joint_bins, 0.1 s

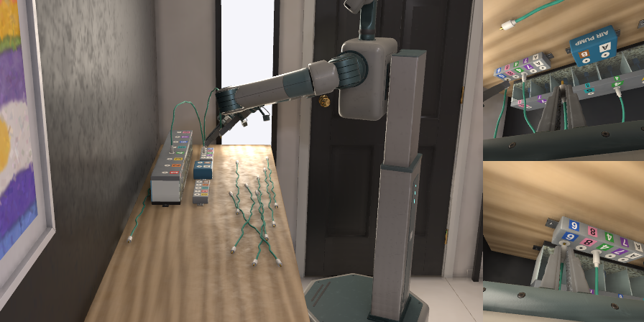R joints 61 29 -77 67 72 -35 -6, 836 -130 59, 53 45 -72, -65 76 0, 10. L joints 74 21 -95 115 27 -99 103, 652 60 179, 71 13 -69, -18 98 0, 10. Torso joints 789. Base. Camera -505 2385 827, 40 -87 -29, -91 -42 1

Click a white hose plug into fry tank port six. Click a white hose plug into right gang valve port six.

127 127 128 125 130 128 126 0 128 128 128 128 128 128 128 1 128 128 128 128
